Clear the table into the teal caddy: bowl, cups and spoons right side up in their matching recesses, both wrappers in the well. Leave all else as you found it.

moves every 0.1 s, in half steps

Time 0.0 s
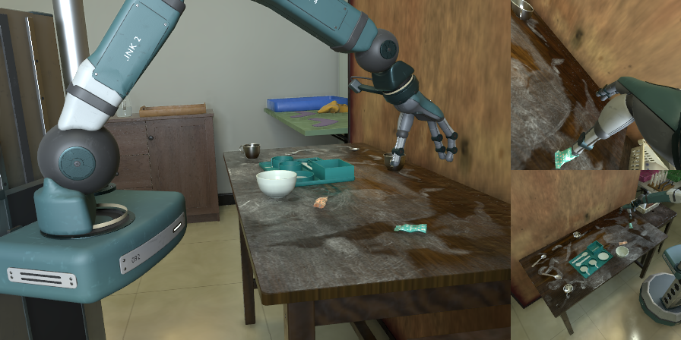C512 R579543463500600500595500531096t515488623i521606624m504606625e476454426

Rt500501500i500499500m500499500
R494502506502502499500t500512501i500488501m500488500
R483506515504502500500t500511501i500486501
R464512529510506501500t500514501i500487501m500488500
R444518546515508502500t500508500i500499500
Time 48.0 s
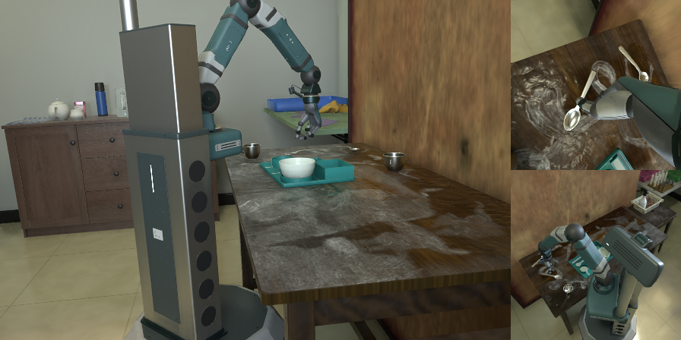C512 R540562659446580472571561536000t550549617i521547621m505541564e493443625

R492522502
hold
hold
hold
R500510500t500499500
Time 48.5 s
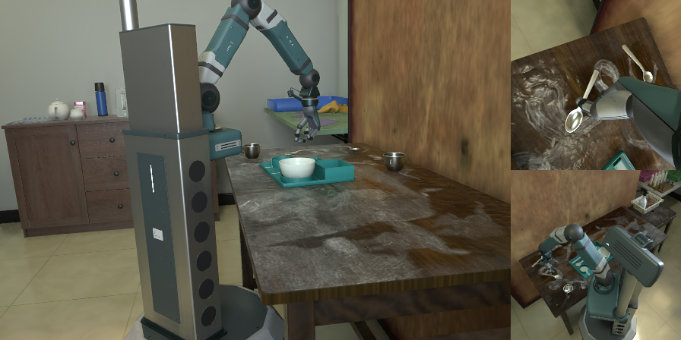C512 R539564659446580472571560537000t550549617i521547621m505541564e494444626

R498522501
R497534502
R497536502
R498534501t500501500
R500526500
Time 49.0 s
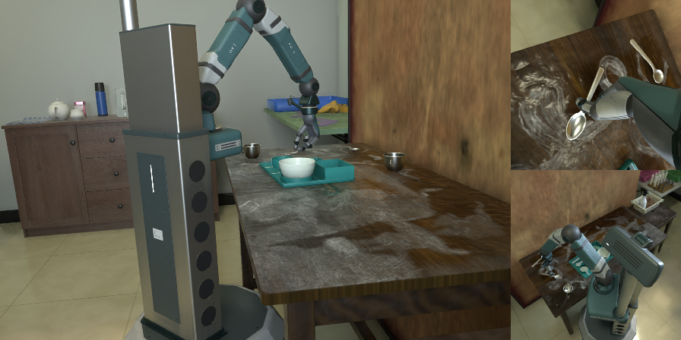C512 R539573660446580472571561537000t550548617i521547621m505541564e498447629

R500518500
R500512500t500499500
hold
Rt500499500
R500502500t500501500
hold
Rt496500501i500500501
R500500500i500501501
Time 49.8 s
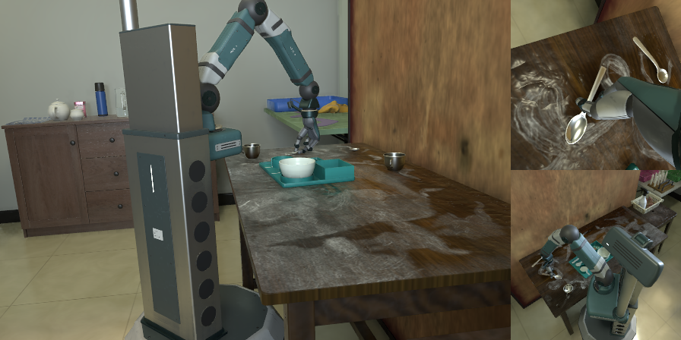C512 R539575660446580472571560537000t550549617i520546621m505541564e499448630

Rt496499502
Rt496499501i501502501
Rt496499501i500502500
Rt496498501
Rt496501501
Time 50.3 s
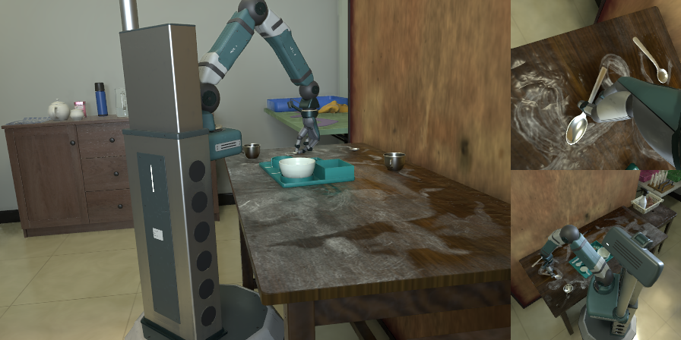C512 R539575660446580472571560537000t543547619i520546620m505541564e499448630

Rt496503500i500502501
Rt496505499
Rt496505499i500501501
hold
hold
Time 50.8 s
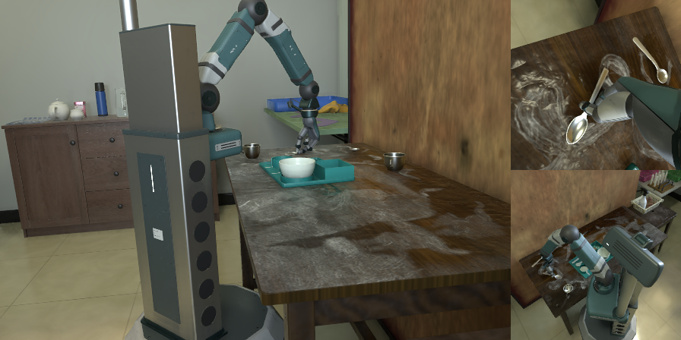C512 R539575660446580472571560537000t540548619i520547621m505541564e499448630

R500496500
R500490500t498503499
R500480500
R500472500i500499500
R500470500i500498499
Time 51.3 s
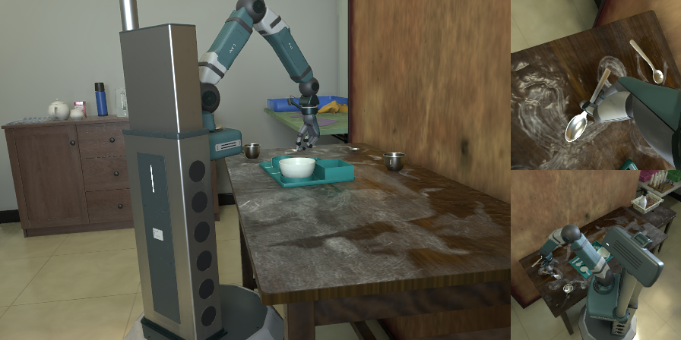C512 R539571660446580472571560537000t540550619i520548622m505541564e497447629

R500472500500498500500i500497499
R500482500t498502499
hold
hold
hold
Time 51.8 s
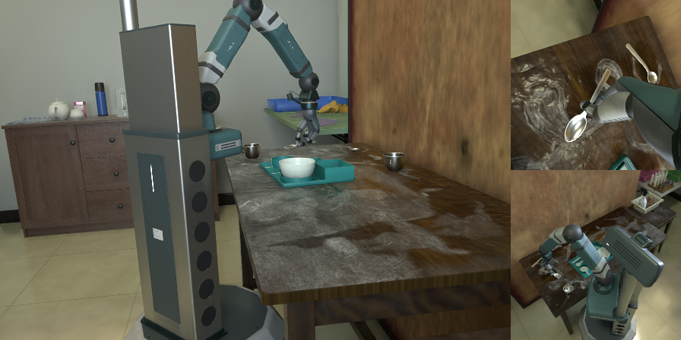C512 R539567660447580472570560537000t540550618i520547622m505541564e495445627

R502490492500496500500
R506480480500490500500
R512474458502478499500
R517474436501464497500
R520478415501454497500
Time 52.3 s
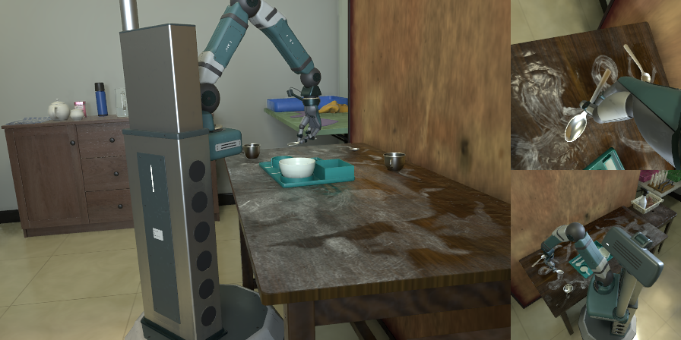C512 R541563652452581465565559548000t540550618i520547621m505541564e493442623

R522482402501448497500
R521488396499446498500
R521492396498444497500
R520496394498444497500
R520500394498444497500
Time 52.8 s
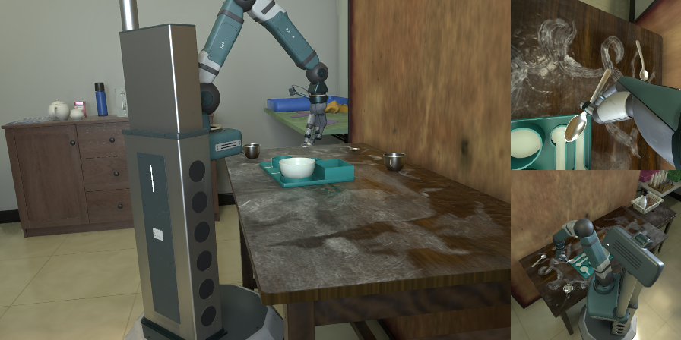C512 R547560625476581447538558572000t540550618i520547621m505541564e491439612

R519506392498444497500
R517512394497446495500
R515520402496450498500
R512528416496458498500
R508532444497472499500
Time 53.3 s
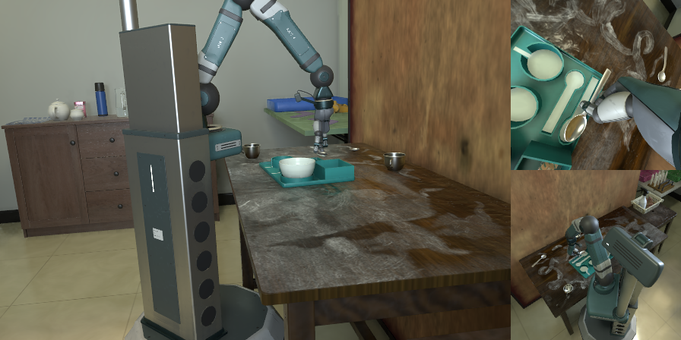C512 R552564599504580440505560580000t540550618i520547621m505541564e492439604

R505528469499484498500
R502518487
hold
R499500498500500500500
hold
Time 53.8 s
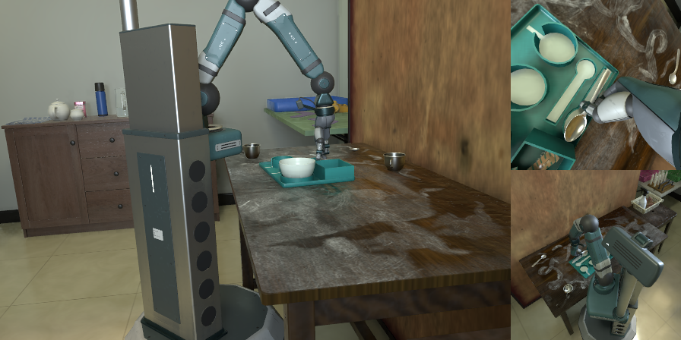C512 R553568595509579440499560580000t540550618i520547621m505541564e495441603

hold
hold
R502506503500498500500
R500512504500496500500
R500518504
R499518503
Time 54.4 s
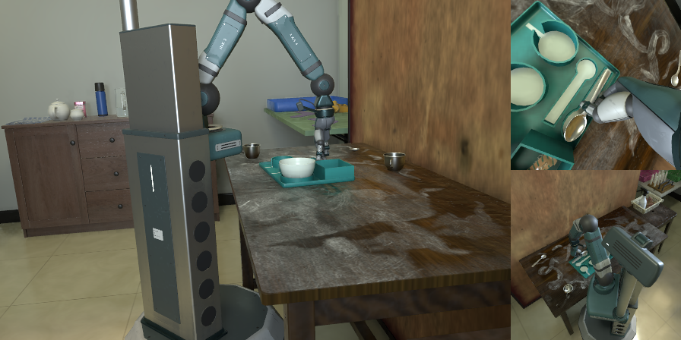C512 R553570596510579440498560580000t540550618i520547621m505541564e497441603

R501516502
R500510500
R500506500
Rt499502499i501502500
hold
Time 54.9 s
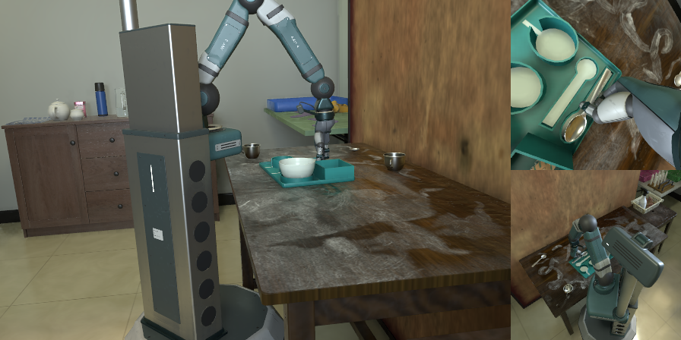C512 R553571596510579440498560580000t541548619i520547621m505541564e498442603

hold
hold
Rt500499501i500500501
Rt501500500i500499500
hold
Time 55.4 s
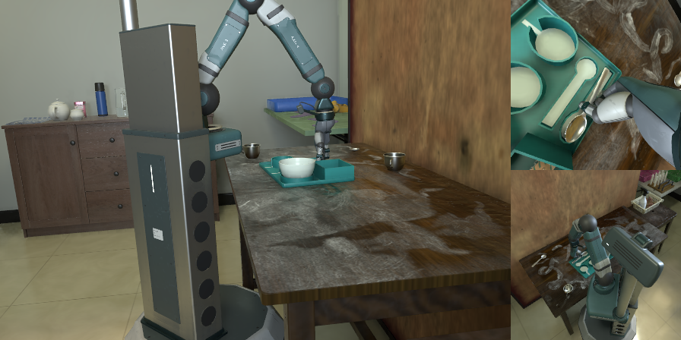C512 R553572596510579440498560580000t542547619i521547621m505541564e498442603

Rt501500500
Rt502500500
Ri500501501
hold
Rt502501499i500502501
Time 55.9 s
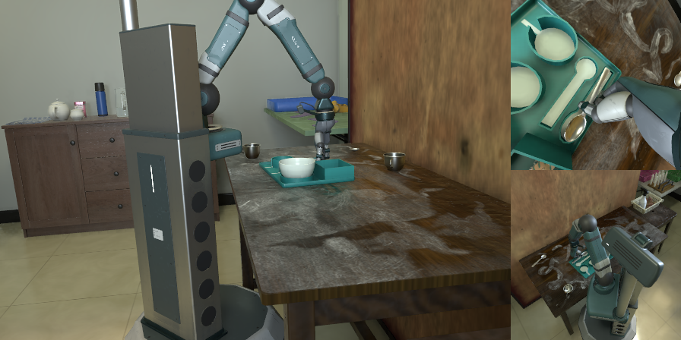C512 R553572596510579440498560580000t543547619i521547621m505541564e498442603

hold
Rt503501499
Ri500502500
hold
hold
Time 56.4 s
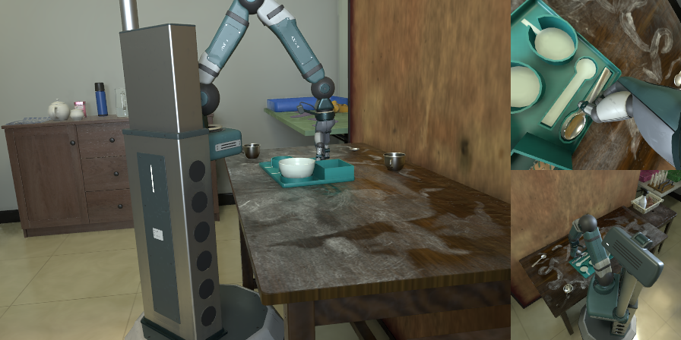C512 R553572596510579440498560580000t544547619i521547621m505541564e498442603

hold
hold
hold
hold
hold
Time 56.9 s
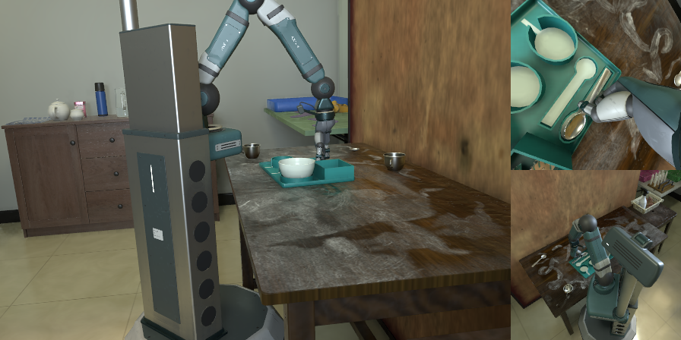C512 R553572596510579440498560580000t544547619i521547621m505541564e498442603

hold
hold
hold
hold
Rt510501497i500500501
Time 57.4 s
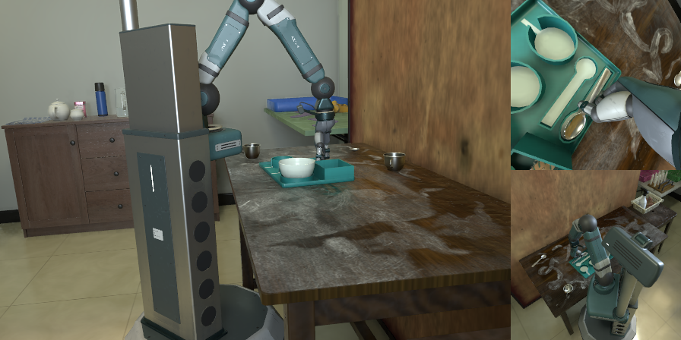C512 R553572596510579440498560580000t544547619i521547621m505541564e498442603

hold
Rt509502496i500500501
Rt508501497i500502502
Rt507501497i500505503
Rt504501499i500507503
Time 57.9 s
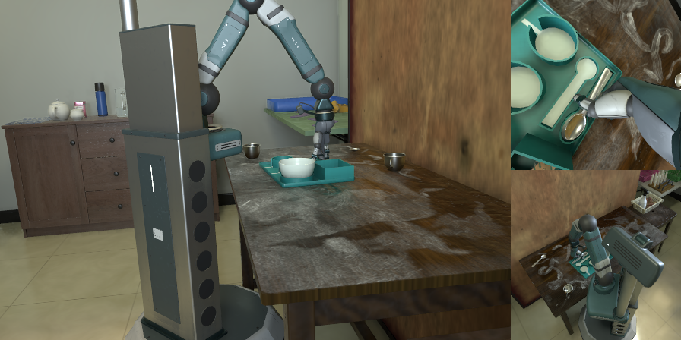C512 R553572596510579440498560580000t559549613i520545621m505541564e498442603

Ri500509503
Rt499500500i500508502
Ri501507501
R502500499i502507501
R501490502i502508502
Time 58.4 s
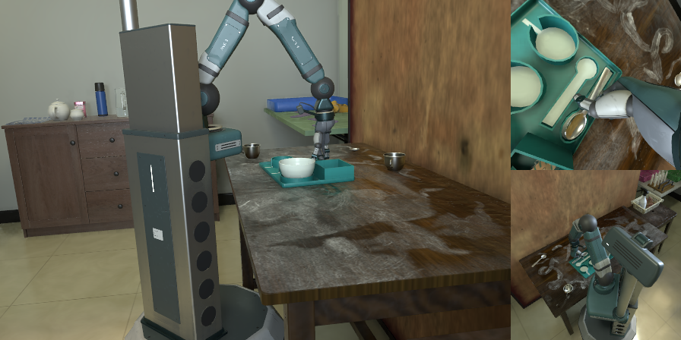C512 R553572596510579440498560580000t558549613i521548620m505541564e498442603

R503476505i502508504
R514464519500498500500i501502502
R528460539501496502500i499496500
R543464563501496502500i498494499
R551472579501496502500i499495499
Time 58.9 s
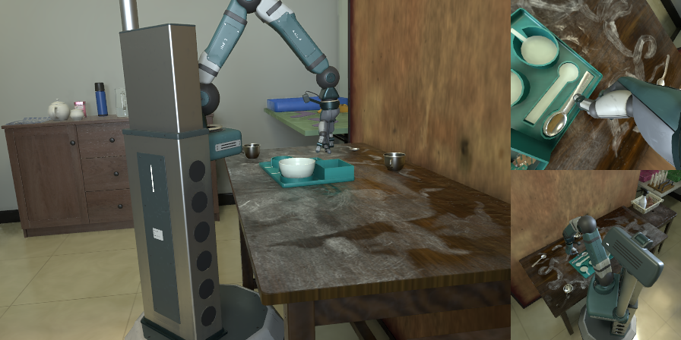C512 R560563605511580441496560580000t558549613i521549623m505541564e496441606

R556478588i499497499
R555484590499498503500
R555488590499498503500
R555492593499498503500
R553494594
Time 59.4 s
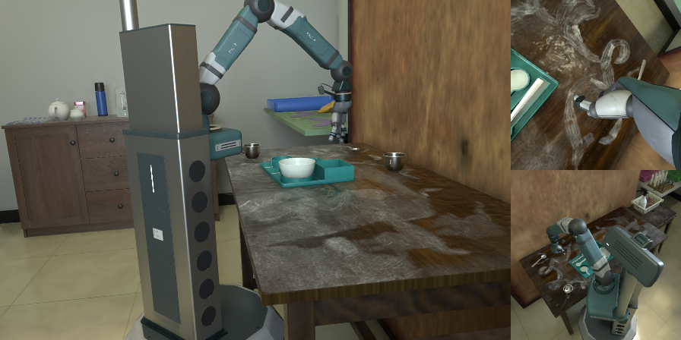C512 R574559629510580441492560580000t558549613i520547622m505541564e505448616

R550498594501500502500
R548500593499502503500
R547502596
R545504597500502500500
R544508595500502500500
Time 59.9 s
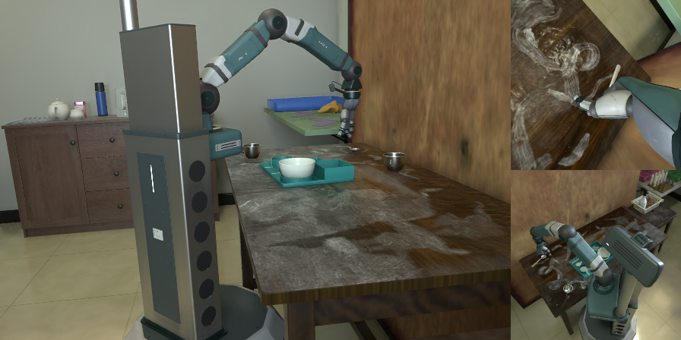C512 R586559653507580440492560580000t558549613i520547622m505541564e515460628

R542514592498502501500
R538518585498502501500
R526520562500502500500
R515520536
R507514515
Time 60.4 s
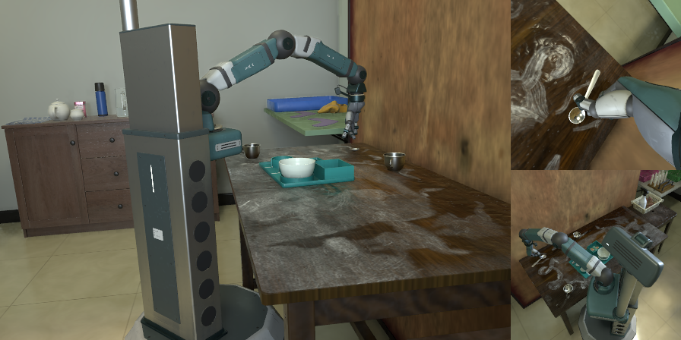C512 R593564669505580440493560579000t558549613i520547622m505541564e522476638

hold
R500500500
hold
hold
hold
R499510498t498500501
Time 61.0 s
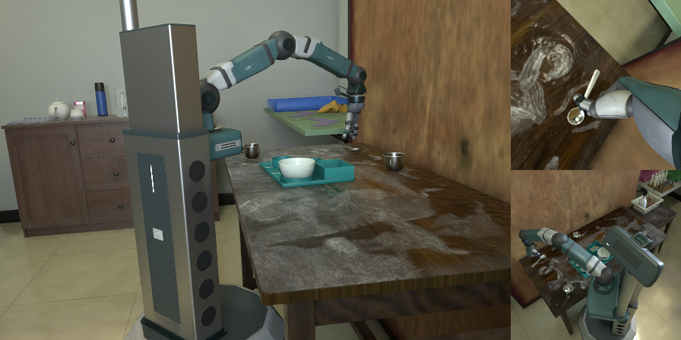C512 R593565670506580440493560580000t558549613i520547622m505541564e522477638

R499520498
R499532498t498500501
R500536500t498500501
R500534500t498500501
R500524500t498500501
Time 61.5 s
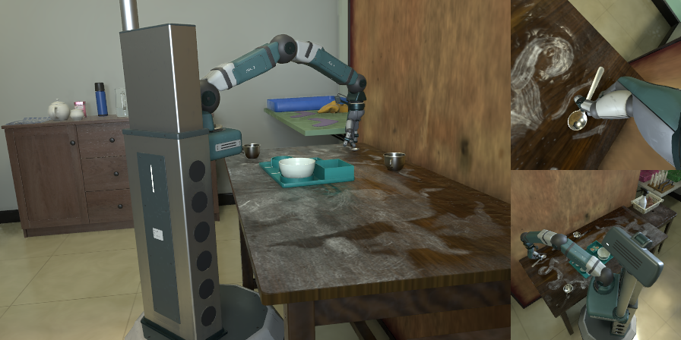C512 R593572670505580440493560580000t555549615i520547622m505541564e523480639

R499518498t498500501
R500512500
R500506500t498500501
R500502500t499500500
Rt499500500i500502500
hold
Rt496497502
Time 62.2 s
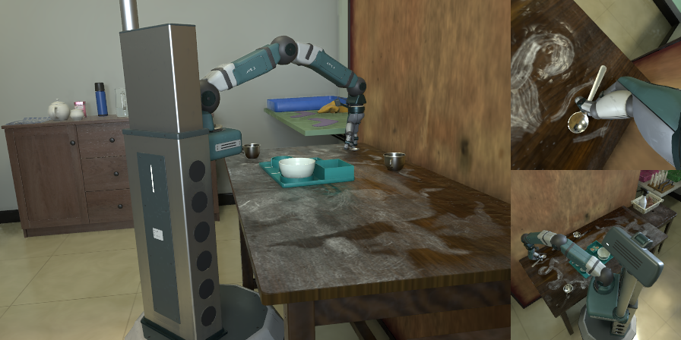C512 R593575669505580440493560580000t552549616i520547621m505541564e524481639

hold
Rt496498502
Rt496500501i500500501
Rt496500501i500499500
Rt496500501
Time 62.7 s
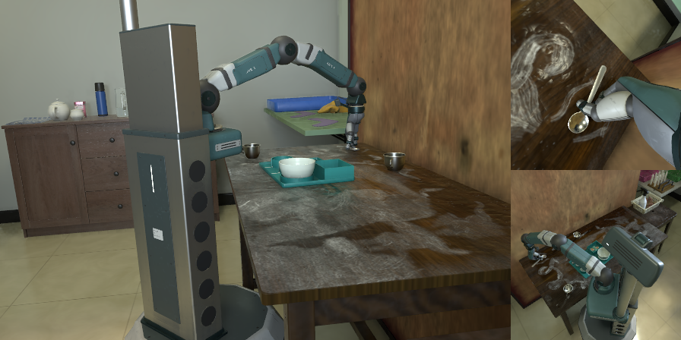C512 R593575669506580440493560580000t546546619i520547621m505541564e524481639

Rt496501501
Rt496502500i500501500
Rt496504499
Rt496505499i500502501
hold
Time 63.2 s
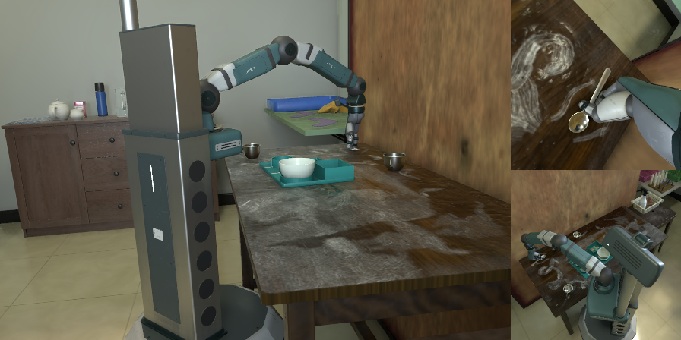C512 R593574669506580440493560580000t541549619i520547621m505541564e524481639

hold
R500496500t498501500
R500490500t499499501
R500480500t499497501
R500472500
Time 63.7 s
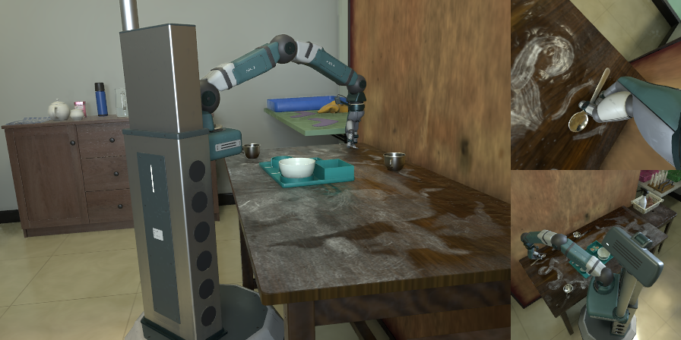C512 R593572669506580440493560580000t541548619i520549622m505541564e523480639

R500470500
R500472500t497501500
R500482500
hold
Rt498502500
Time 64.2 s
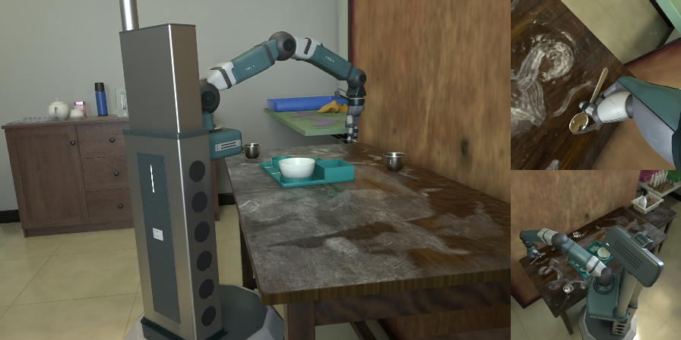C512 R593567669506580440493560580000t540548619i520549622m505541564e522477638

hold
R499498498500502500500i500501500
R497490495500508500500
R492480486498516501500
R481474469498532501500
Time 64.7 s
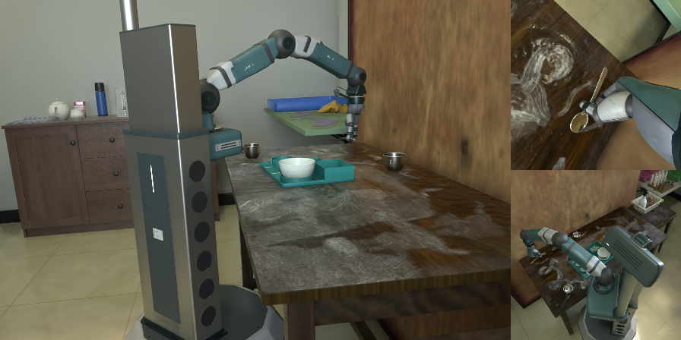C512 R592565668500580440499560580000t540549619i520551622m505541564e522476637

R472472454498548501500
R462476441498562501500
R457480437498570501500
R454484437498574501500
R453486435497574502500
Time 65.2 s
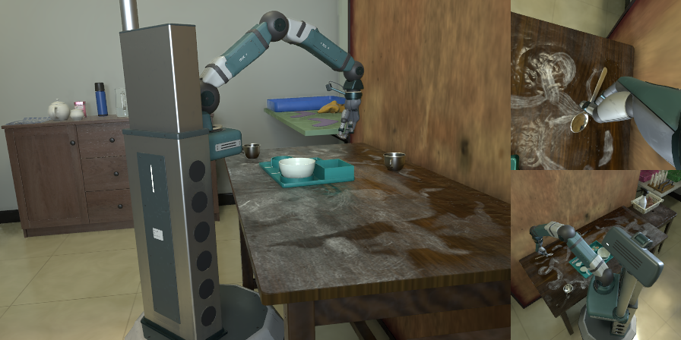C512 R580559653466579449543561567000t540549619i520551622m505541564e516462628

R454490437498574504500
R455492438497574502500
R455494438498574501500
R453494439497574502500
R453496442497574502500
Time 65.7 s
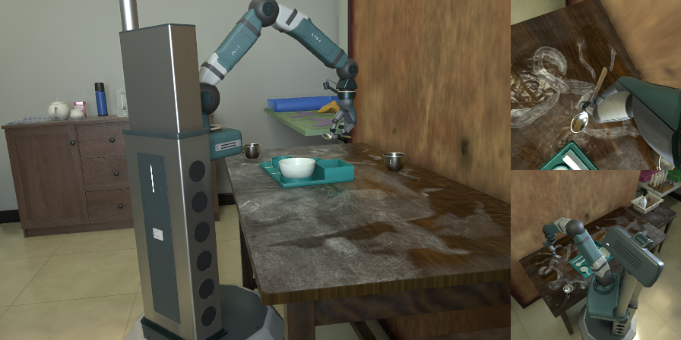C512 R567558638440578480573563525000t540549619i520551622m505541564e508451618

R454498444497574502500
R451498443497574502500
R451498443497574502500
R452500445497574502500
R451502448497574502500
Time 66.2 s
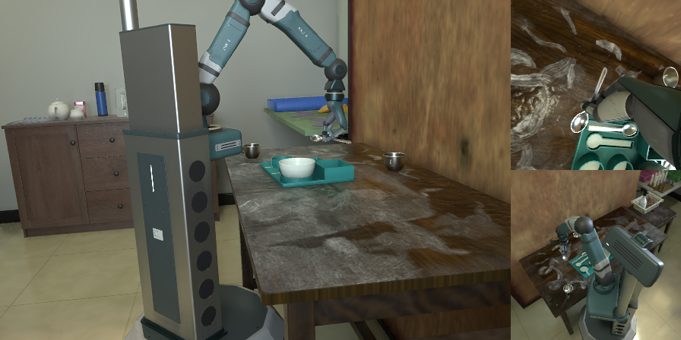C512 R554557625439577519572564473000t540549619i520551622m505541564e498442609

R451504448497574502500
R450506449497574502500
R450508449497572502500
R449510451497572502500
R447512452497574502500
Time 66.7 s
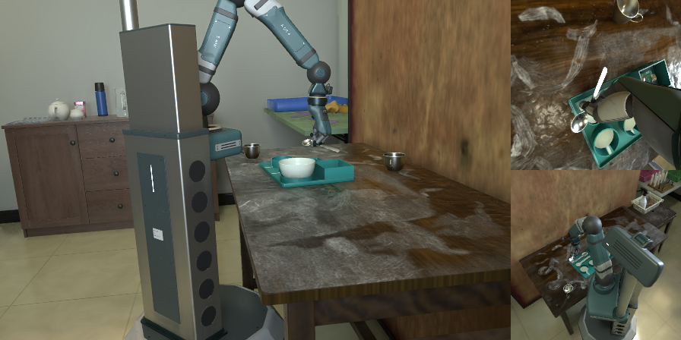C512 R542559612462577551539563433000t540549619i520551622m505541564e487437603

R448516454495574503500
R451522458495568503500
R456528463497560502500
R469530477497542502500
R484528489498524501500
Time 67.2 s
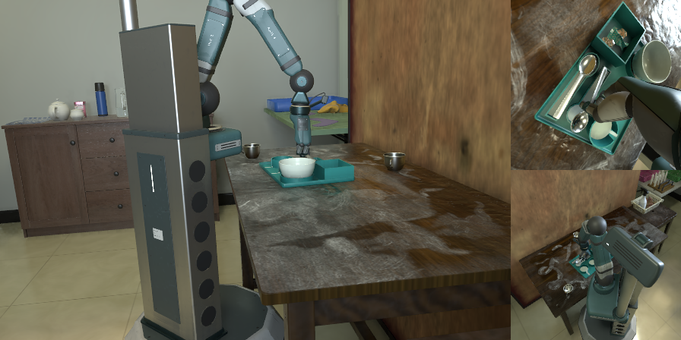C512 R532566603489579561499561421000t540549619i520551622m505541564e482435600

R493518497
R498506501500502500500
hold
hold
hold
hold
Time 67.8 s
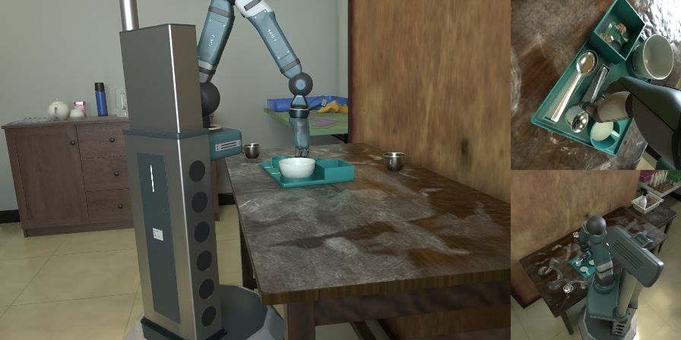C512 R532567603491579561498561421000t540549619i520551622m505541564e484436599

R500506500
R502512499
R502516499
R502518499
R500514500
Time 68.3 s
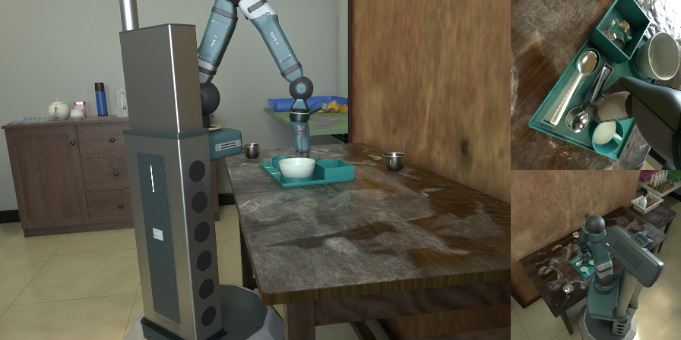C512 R532571603491579561498561421000t540549619i520550622m505541564e487437599

R500510500
Rt497498501
Rt497497502
Rt498499501
R498502501
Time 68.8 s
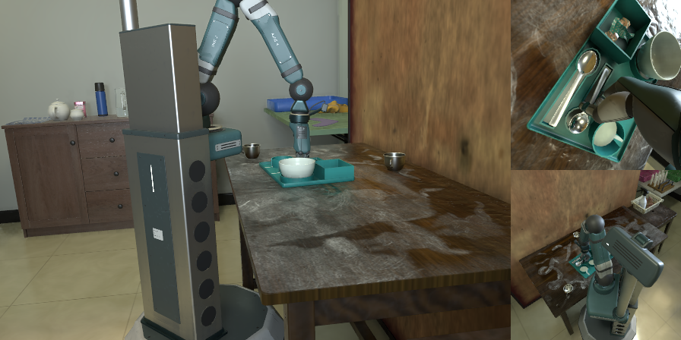C512 R532571603491579561498561421000t540547620i520548621m505541564e488437599

Rt498501500
Rt500500499i500502501
hold
hold
hold
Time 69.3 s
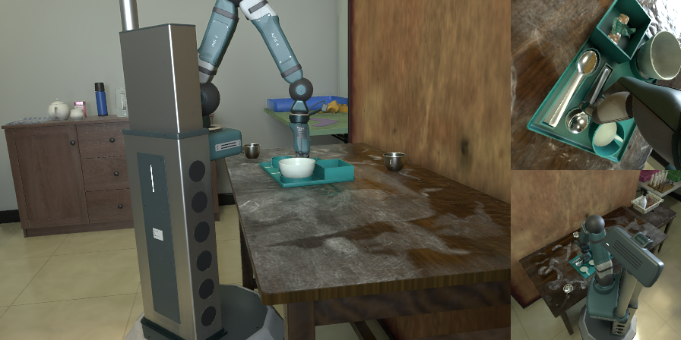C512 R532571603491579561498561421000t541547619i520547621m505541564e488437599

Rt500501500
hold
Ri500502501
hold
hold
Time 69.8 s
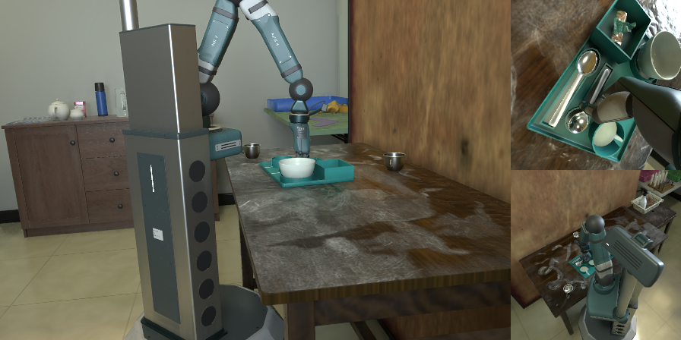C512 R532571603491579561498561421000t541548619i520547621m505541564e488437599

hold
hold
Rt509501498
Rt509500498
hold
Rt505500498
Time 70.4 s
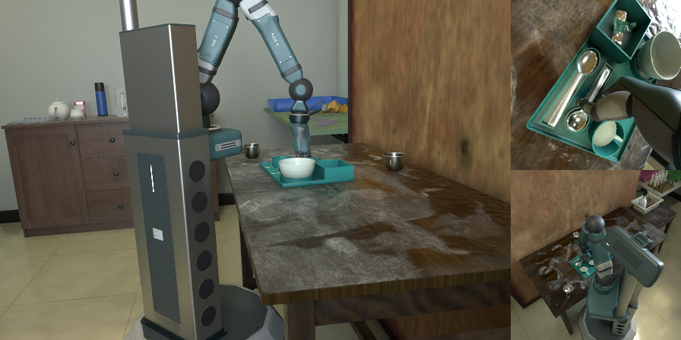C512 R532571603491579561498561421000t549547617i520547621m505541564e488437599

Rt507500497
Rt507500497i500502501
Rt506500498
Rt503500499
hold
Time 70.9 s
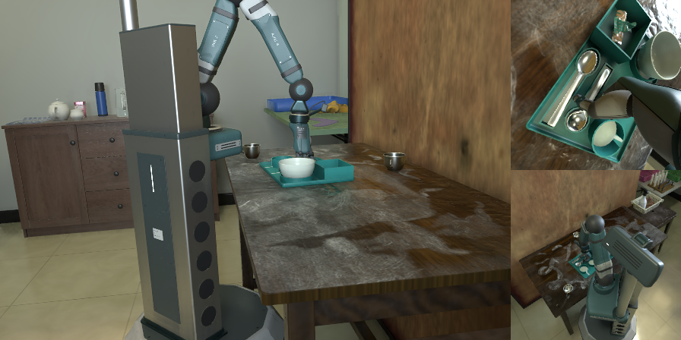C512 R532572603491579561498561421000t558548614i520547621m505541564e488437599

R500500500
R500492500
R501484502500498500500
R507482507500486493500
R515484512500474488500
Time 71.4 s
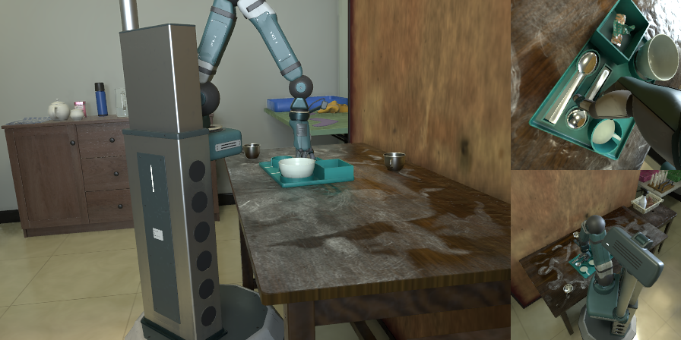C512 R533569604490579561502561421000t558548614i520549622m505541564e485436599

R521488520500460481500
R526490527498450478500
R528496530497444476500
R529500529495444477500
R528504527494446475500
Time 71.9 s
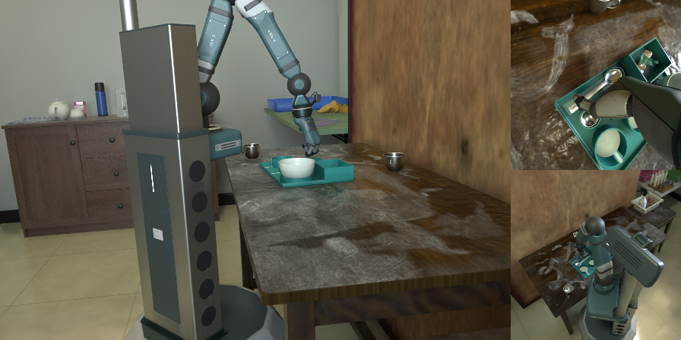C512 R539567609480583552545555430000t558548614i520549622m505541564e483435602

R523506526494452478500
R515506521494464483500
R511504514495478489500
R505502509499490494500
hold
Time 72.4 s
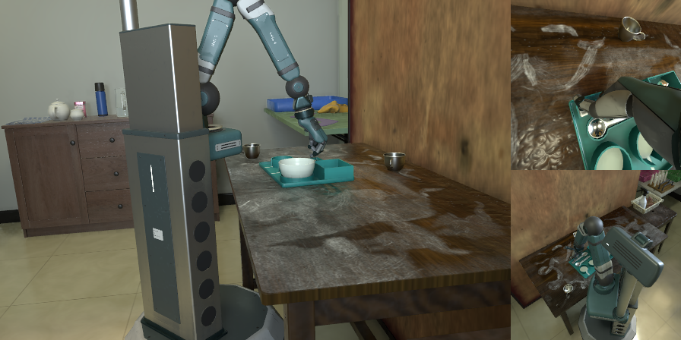C512 R543569613478588543570545445000t558548614i520549622m505541564e484436603

R501500502500500500500
R500500500
R500502500
R498508501
R498512501
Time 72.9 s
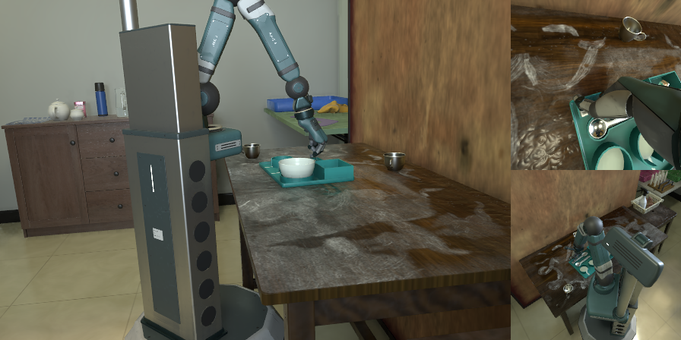C512 R543569614477588543570545445000t558548614i520549622m505541564e485436603

R500514500
R500512500
R502508499
R503506501
R503506501
